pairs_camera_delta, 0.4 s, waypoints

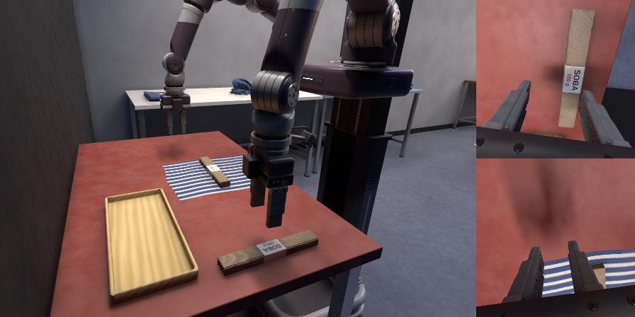R -218 -102 1010, -3 93 36, 92 -12 38, 34. L 52 99 549, -3 93 37, 34 36 -87, 64. Base. Camera 1174, 3 -93 -36

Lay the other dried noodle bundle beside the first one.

R: position x=+0 y=+0 z=+0 | L: position x=+9 y=+9 z=-24 rotation rx=-0.4 ry=-5.6 rz=-2.5 | base forward=+0 left=+0 turn_left=+0.0
